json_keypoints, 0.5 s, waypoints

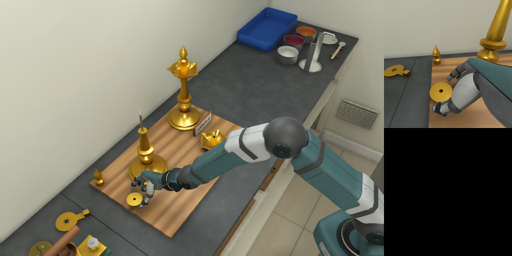R 554 -488 53, 65 2 -76, 2 -100 0, 42, tips 15 8 124, 15 86 126, 6 43 74. Base. Camera 685 193 1045, -32 -63 -71, -89 45 0
{"arm": {"points": [475.6, -490.5, 144.1, 553.1, -457.2, 53.2, 554.6, -519.5, 52.9], "thumb": [15.0, 7.5, 124.3], "index": [15.1, 86.5, 125.7], "middle": [6.5, 43.1, 74.3]}, "base": [0.0, 0.0, 0.000]}

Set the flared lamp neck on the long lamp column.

{"arm": {"points": [482.3, -490.1, 135.9, 559.7, -462.3, 44.9, 561.2, -513.0, 44.8], "thumb": [15.1, 14.7, 124.3], "index": [15.2, 77.8, 125.7], "middle": [6.5, 43.2, 73.6]}}
